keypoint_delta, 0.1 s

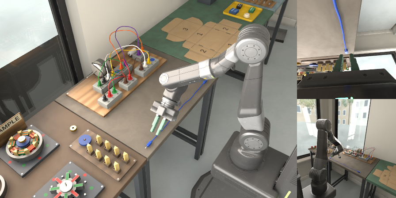R 3 969 773, -43 71 -56, 80 0 -61, 19. Base. Camera 1839, -2 71 71, 100 3 0

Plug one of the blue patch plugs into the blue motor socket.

R497502497501501500501501500 B500500500
